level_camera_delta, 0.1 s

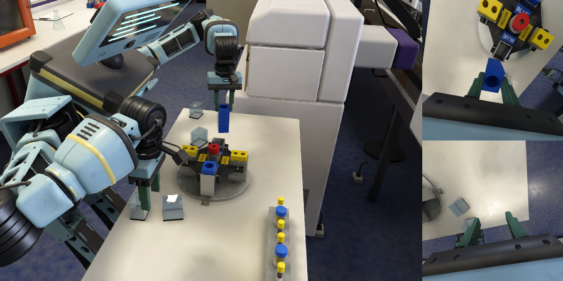R -133 531 627, 0 100 1, -19 0 -98, 55. L 50 523 1087, 0 100 0, -100 0 -6, 36. Base. Camera 727, 1 52 86, 100 -1 0

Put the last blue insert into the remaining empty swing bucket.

R500500500500500500500 L488496467500518500490 B500500500
